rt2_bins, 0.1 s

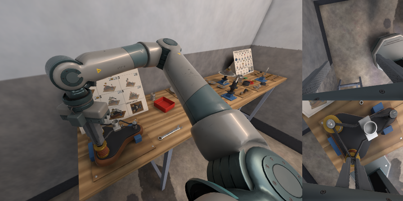R 438 -52 138, 0 0 -100, -71 -70 0, 12. L 385 489 186, 0 -1 -100, -16 -99 1, 128. Base. Head -38 35. Camera 124 -53 488, 65 -51 -57, -62 -79 0

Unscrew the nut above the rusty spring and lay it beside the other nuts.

0 128 128 129 128 127 171 255 128 128 128 128 128 128 0 128 128 128 128 128
